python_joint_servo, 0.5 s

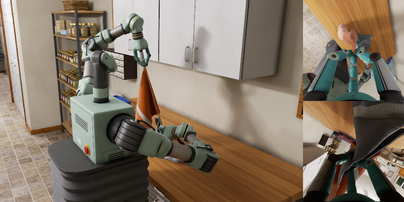R joints 62 13 -77 91 -101 38 51, 482 208 117, 3 92 -40, -100 2 -2, 12, tips 0 -4 145, -16 5 135, -22 1 148. L joints 155 45 -114 87 -106 135 -10, 418 305 518, 24 0 -97, 97 0 24, 0, tips 0 11 148, 5 -3 144, -5 -2 144. Torso joints 482. Base. Camera -418 -1058 765, 52 81 -28, 84 -54 1
right.servo_j([1.091, 0.221, -1.339, 1.583, -1.766, 0.668, 0.887])
right.gripper.move(0.012)
right.move_thumb(0.000, -0.004, 0.145)
right.move_index(-0.016, 0.005, 0.135)
right.move_middle(-0.022, 0.001, 0.148)
left.servo_j([2.714, 0.778, -1.982, 1.527, -1.846, 2.349, -0.175])
left.gripper.move(0.000)
left.move_thumb(0.000, 0.011, 0.148)
left.move_index(0.005, -0.003, 0.144)
left.move_middle(-0.005, -0.002, 0.144)
torso.move(0.482)
base.move(0.000, 0.000, 0.000)

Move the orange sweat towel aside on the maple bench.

right.servo_j([1.089, 0.220, -1.338, 1.586, -1.774, 0.669, 0.893])
right.gripper.move(0.032)
right.move_thumb(0.000, 0.020, 0.127)
right.move_index(-0.022, -0.013, 0.122)
right.move_middle(0.023, -0.014, 0.116)
left.servo_j([2.720, 0.774, -1.984, 1.520, -1.849, 2.355, -0.184])
left.gripper.move(0.031)
left.move_thumb(0.000, -0.018, 0.127)
left.move_index(-0.023, 0.013, 0.119)
left.move_middle(0.023, 0.013, 0.118)
